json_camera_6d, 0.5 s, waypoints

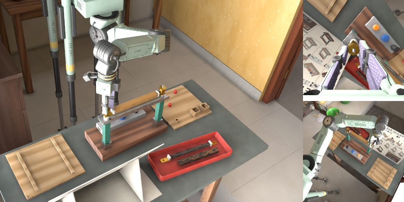R -168 22 1298, -9 74 67, 22 -64 74, 25. Base. Camera 1166, 10 -74 -67
{"arm": {"position": [-0.168, 0.022, 1.298], "rotation": [-0.972, -0.215, 0.099, 0.217, -0.640, 0.737], "gripper": 0.025}, "base": [0.000, 0.000, 0.000]}

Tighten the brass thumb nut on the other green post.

{"arm": {"position": [-0.169, 0.021, 1.298], "rotation": [-0.167, -0.672, 0.721, 0.981, -0.043, 0.188], "gripper": 0.021}, "base": [0.000, 0.000, 0.000]}
